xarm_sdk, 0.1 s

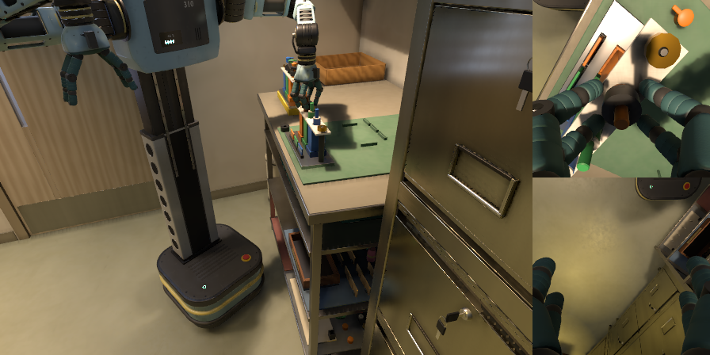R 303 -329 1209, 0 0 -100, 0 100 0, 112, tips 19 -66 131, 19 66 131, -19 66 131, -19 -66 131. L 359 304 1018, 0 1 -100, -2 100 1, 30, tips 19 23 131, 19 -23 131, -19 -24 130, -19 23 131. Base. Camera 1089 -549 1402, -64 56 -52, 68 73 -6
right.set_servo_cartesian([302.8, -328.9, 1209.2, -180.0, -0.1, 180.0])
right.set_gripper_position(850)
right.move_thumb(18.6, -65.8, 131.2)
right.move_index(18.6, 65.7, 131.2)
right.move_middle(-18.6, 65.7, 131.2)
right.move_ring(-18.6, -65.7, 131.2)
left.set_servo_cartesian([359.0, 304.0, 1017.8, 179.7, 0.2, -179.1])
left.set_gripper_position(231)
left.move_thumb(19.1, 23.1, 130.9)
left.move_index(18.6, -23.4, 130.9)
left.move_middle(-18.6, -23.8, 130.4)
left.move_ring(-18.6, 23.3, 130.5)
base.move(0.0, 0.0, 0.0)

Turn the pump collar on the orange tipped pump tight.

right.set_servo_cartesian([302.7, -329.0, 1209.2, -180.0, -0.1, 180.0])
left.set_servo_cartesian([359.0, 304.1, 1017.8, 179.7, 0.2, -178.9])
left.set_gripper_position(219)
left.move_thumb(18.6, 20.5, 130.9)
left.move_index(18.6, -20.9, 130.8)
left.move_middle(-18.6, -21.7, 130.4)
left.move_ring(-18.6, 20.8, 130.5)
base.move(0.0, -0.1, 0.0)
